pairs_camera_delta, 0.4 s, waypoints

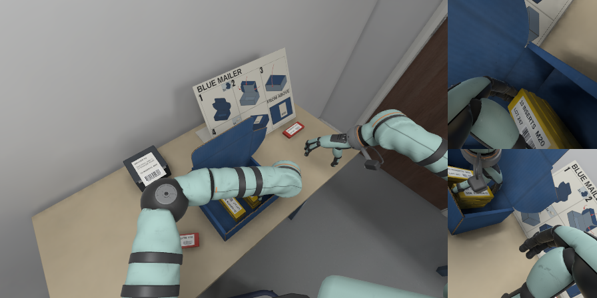R 297 28 653, 0 60 80, -85 -42 32, 68, tips 13 -1 105, 18 79 106, 3 79 105. L 79 125 703, -12 67 73, 62 63 -47, 81, tips 13 17 101, 18 -92 103, 4 -91 105. Base. Camera 695, -1 -60 -80

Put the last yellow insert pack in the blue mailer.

R: position x=+0 y=+0 z=+0 grip=+1 index index_x=+0 index_y=+0 index_z=+0 middle middle_x=+0 middle_y=+0 middle_z=+0 | L: position x=+0 y=+2 z=+2 rotation rx=+0.0 ry=+0.3 rz=-0.1 thumb thumb_x=-2 thumb_y=-11 thumb_z=+2 index index_x=+0 index_y=+11 index_z=+3 middle middle_x=+0 middle_y=+9 middle_z=+1 | base forward=+0 left=+0 turn_left=+0.0
